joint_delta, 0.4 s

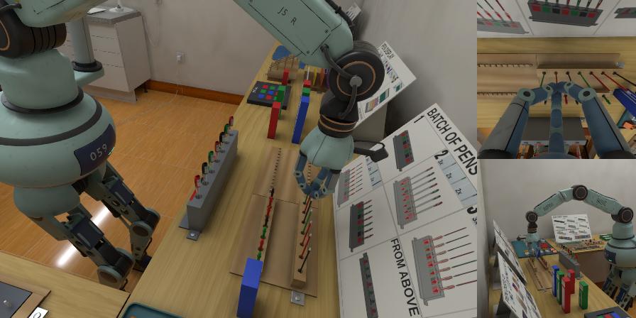R joints 4 52 62 1 59 116, 632 -48 895, 0 0 -100, -51 -86 0, 0, tips 0 -6 147, 8 4 147, -7 4 147. Torso joints 287. Base. Camera 548 -459 1270, -15 77 -62, 97 24 6

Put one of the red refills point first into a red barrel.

R502465512500523499501t500503499i496498498m504498498
